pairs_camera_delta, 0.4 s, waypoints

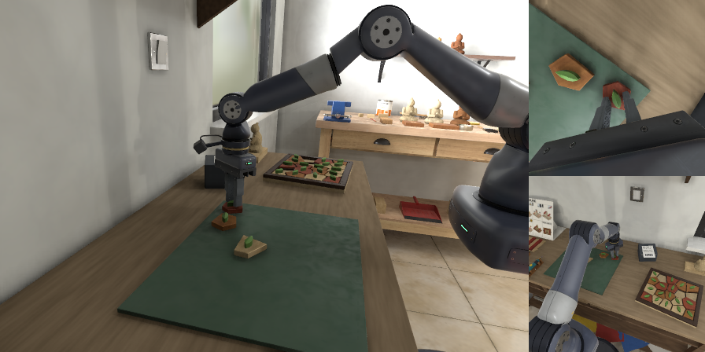R -76 57 821, -5 95 30, -62 -27 73, 24. Base. Camera 344, 5 -95 -30

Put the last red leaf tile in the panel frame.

position x=+0 y=+0 z=+0 grip=-24 | base forward=+0 left=+0 turn_left=+0.0
